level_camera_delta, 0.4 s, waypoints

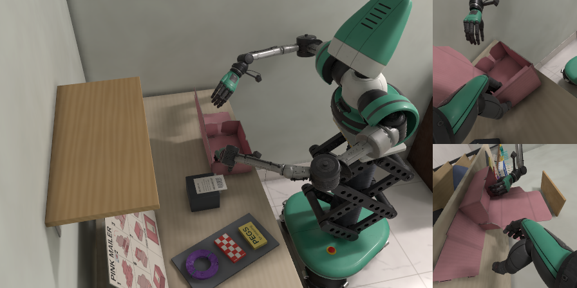R 14 1164 1565, -62 77 -15, -9 -25 -96, 72, tips 15 3 124, 21 91 126, 4 90 125, -12 91 122, -27 92 108. L 52 1246 1224, -2 100 8, 9 8 -99, 3, tips 18 -41 123, 22 -59 125, 5 -58 125, -12 -58 120, -28 -56 110. Base. Camera 1285, 0 67 74, 100 0 0

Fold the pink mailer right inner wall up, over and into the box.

R497504525492525476499t500500500i500500500m500500500r500500499l500500500 L501501498529500509497t498477489i498520492m499512493r499500500l502501499 B500500500
